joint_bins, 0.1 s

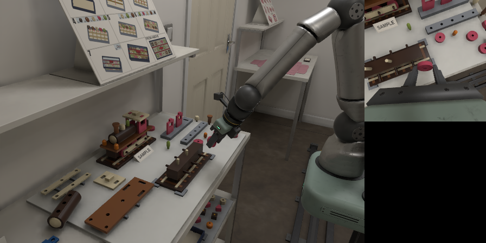R joints -22 14 14 127 -53 32 95, 457 188 95, 46 -13 -88, -28 -96 0, 39. Torso joints 454. Base. Camera 167 1047 591, 40 -81 -43, -89 -46 4

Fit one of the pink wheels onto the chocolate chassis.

121 131 127 135 91 128 162 77 128 128 128 128
